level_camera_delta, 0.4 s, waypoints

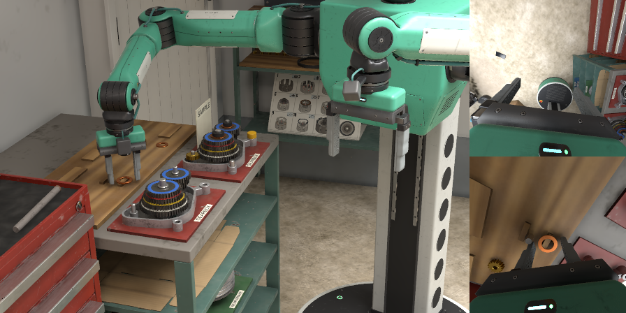R -296 805 1734, -1 100 1, 95 0 31, 53. L 202 530 1197, 0 100 0, -81 0 58, 110. Base. Camera 836, -1 40 92, 100 3 0

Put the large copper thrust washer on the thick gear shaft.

R500500500499500501448 L500500500500500500500 B500500500
